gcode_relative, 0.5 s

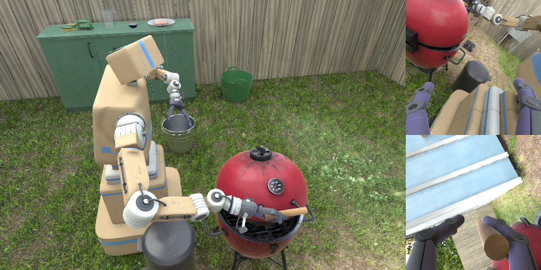R 569 -591 694, 92 -35 -17, 0 42 -91, 29, tips 0 -23 146, 0 23 147. L 276 81 688, 3 -92 -40, -80 -26 54, 126, tips 0 75 146, 0 -74 147. Camera 219 -1079 1478, 13 78 -61, 99 -16 -1

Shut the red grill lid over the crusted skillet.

T1 G91 G1 X-0.3 Y-32.2 Z-91.5 A6.6 B1.1 C-1.6 S14.4
T1 M100 (index) 0.0 -1.0 -1.1
